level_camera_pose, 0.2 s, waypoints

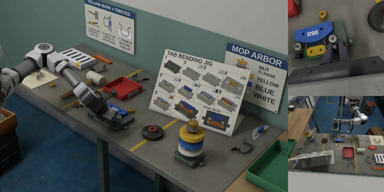R -111 975 1418, 44 77 47, 74 0 -68, 17. Base. Camera 1816, 1 52 86, 100 -2 0
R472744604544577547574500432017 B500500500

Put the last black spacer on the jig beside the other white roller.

R472744604543577547574500432032
